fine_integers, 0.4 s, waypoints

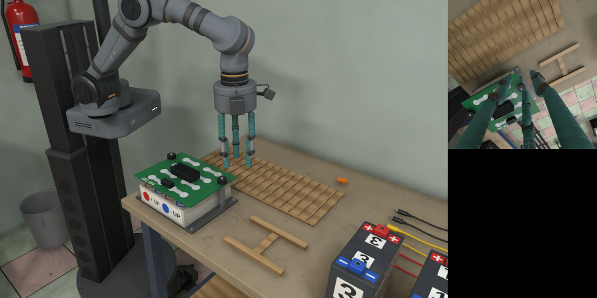R 567 -153 141, 5 -1 -100, 99 -11 5, 48. Base. Camera 816 -867 563, -33 82 -46, 93 37 0
56740,-15331,14053,23091,20758,491,4847,0,0,0

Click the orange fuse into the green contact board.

69226,-4945,14500,22234,19622,2072,4850,1,9,2
